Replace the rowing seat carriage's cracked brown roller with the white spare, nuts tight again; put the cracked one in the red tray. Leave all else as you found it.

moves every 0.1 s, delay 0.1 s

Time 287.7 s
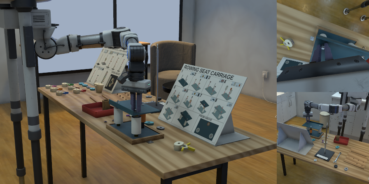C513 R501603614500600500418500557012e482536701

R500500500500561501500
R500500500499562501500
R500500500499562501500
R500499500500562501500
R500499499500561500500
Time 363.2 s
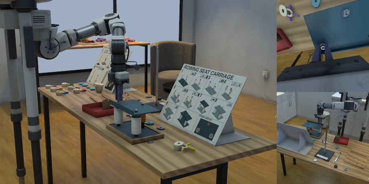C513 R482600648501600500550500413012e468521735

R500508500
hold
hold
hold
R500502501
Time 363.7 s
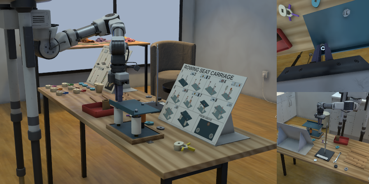C513 R482601648501600500550500413012e468521734

R500500501
hold
R500499500
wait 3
R500501500
hold
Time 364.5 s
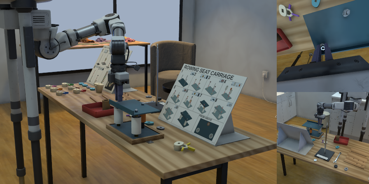C513 R482601648501600500550500413012e468521735

R500502500
hold
R500502500
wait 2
R500502501
hold
R501501500
hold
R500502500
R499502499
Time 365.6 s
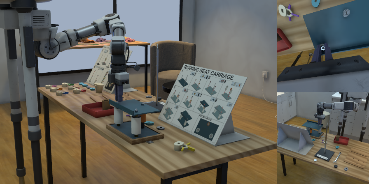C513 R482601648501600500550500413012e468521735

hold
R498501500
hold
R498502501
R499502502
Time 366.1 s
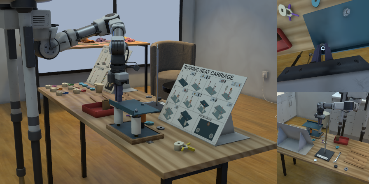C513 R481601648501600500550500413012e468521734

R500501502500499501500
R501501502
R502501502
R500501500
R499501499
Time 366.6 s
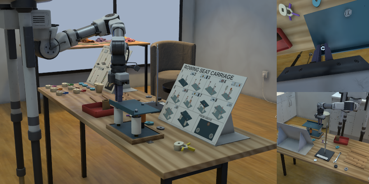C513 R482602649500600500551500414012e468522735

R499502499
hold
R500501500
R500501500
R500502500
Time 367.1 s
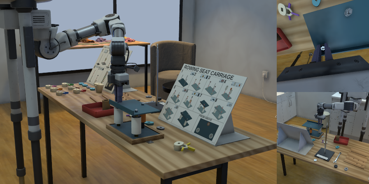C513 R481602649500600500551500414012e468522735

R500502500
R500502500
hold
R500502500
hold
R500503500
hold
R500502500
hold
hold
R500500500
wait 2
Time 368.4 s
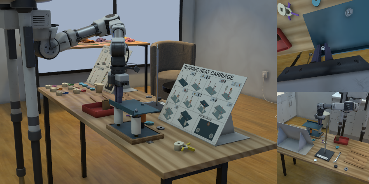C513 R481603649500600500551500414012e468522735

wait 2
R500501499500525500504
R500502499500549501500
R500502498500560501500
R500502498499562501500
R499502498499562500500
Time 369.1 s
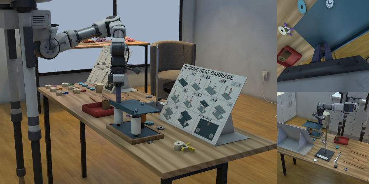C513 R481603649500600500498500400012e469525735

R499502498499562500500
R499502498500562501500
R498502498500562501500
R498502499499562501500
R498502499499562501500e501513503
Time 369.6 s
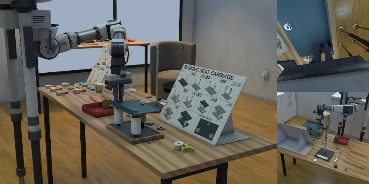C513 R481603648500600501409501458012e470529736

R498502499500562501500
R498501500500562501500
R498501500500562501500
R498501500500562501500
R498501501500562501500
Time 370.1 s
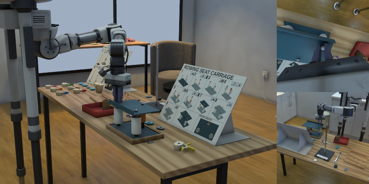C513 R481603648501600500423500563012e470534737

R498501501500562501500
R499501501500562501500
R499501501500562501500e500509502
R500501501500561501500
R500501501500559501500
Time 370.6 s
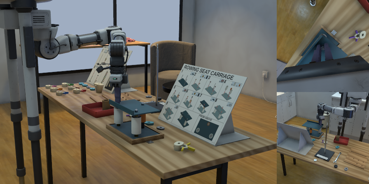C513 R481603649501600500534500594012e470538738

R500501501500548501500
R500501501500535500510
R500501501500519500508
hold
hold
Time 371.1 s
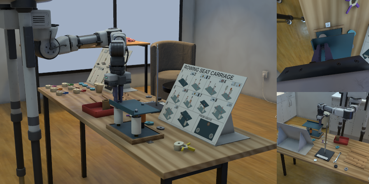C513 R481603649500600500583500555012e470539738

hold
hold
hold
hold
R500500499500475500500
R500500500500450500500
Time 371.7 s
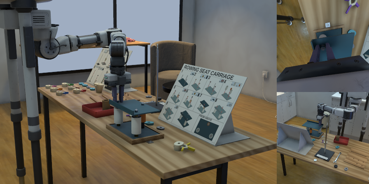C513 R481603649500600500576500565020e470539738

R500500500500439500500
R500500500500438500500e500497499
R500499500500438500500
R500499500500438500500
R500500500501438500500
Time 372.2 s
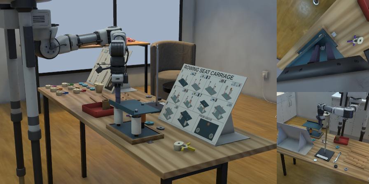C513 R481603649500600500486500599020e470537738

R500500499500438500500
R500499499500438500500
R500499500500438500500
R500499500500438499500
R500500500500438499500
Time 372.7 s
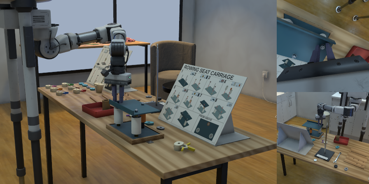C513 R481603649500600500405500530020e469533737

R500500500500439500500
R500500500500439500500
R500499500500438500500
R500499499500438500500e499493498
R500499500500438500500
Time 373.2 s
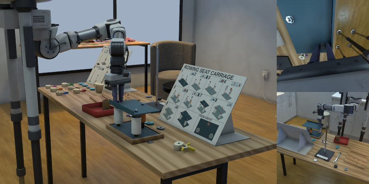C513 R481603649500600500431500427020e469528737

R500499500500438500500
R500499500501438499500
R500500500501438500500
R500500499500438500500
R501499500500440500500
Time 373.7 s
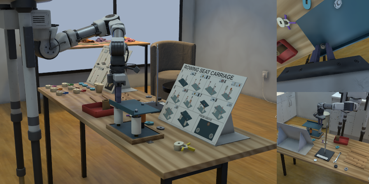C513 R481602649500600500536500407020e468522735

R500499500500447499500
R500500500501457500489e499492497
R500500500500475500500
R500500500500491500500
hold
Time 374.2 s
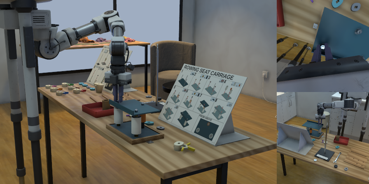C513 R481602649500600500589500455013e467517734

hold
R500500500500500500496
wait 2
R500500500500526500500
R500500500500551500500
R500500500500561501500
R500500500500561501500
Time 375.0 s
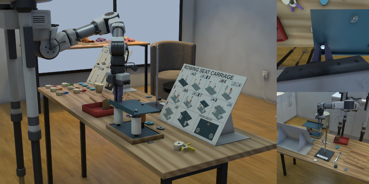C513 R481602649500600500560500420012e467519734

R500500500500562500500
R500500500499562500500
R500500500499562501500e502515504
R500500500500562501500
R500500500500562500500
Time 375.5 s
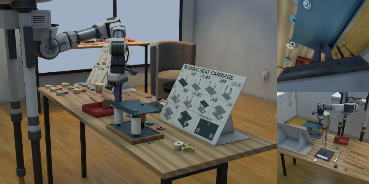C513 R481602649500600500454500411012e469526736

R500500499499562500500
R500500499499562501500
R500499499500562501500
R500499499500561500500
R500499499499561500500
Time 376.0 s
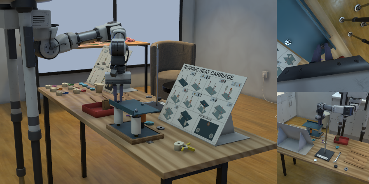C513 R481602649500600501401500514012e470531737

R500499499499562501500e501512502
R500499499500562501500
R500499499500562500500
R500499499499562500500
R500499499499562501500
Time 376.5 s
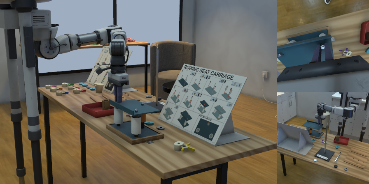C513 R481602649500600500459500591012e470535737

R499499499500562501500
R499499499500562500500
R500499499500561500500
R500499500500553500500
R500499500500543500510e500507502
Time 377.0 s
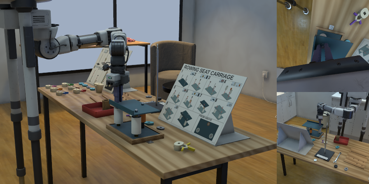C513 R481602649500600500563500577012e470538738

R500499500500525500507
hold
R500499500500501500500
hold
R500501500
hold
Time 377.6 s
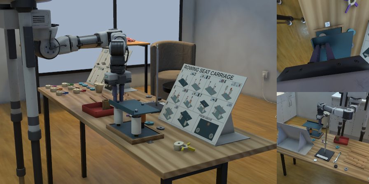C513 R481602649500600500584500555019e470540738

hold
hold
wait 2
R500500500500475500500
R500500500500450500500
R500500500500439500500
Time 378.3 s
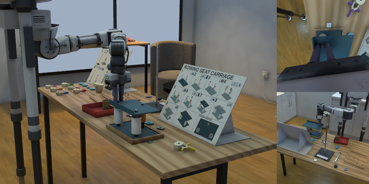C513 R481602649500600500568500573019e470540738

R500500500500439500500
R500500500500438500500
R500500500500438499500
R500499500500438499500
R499500500500438500500
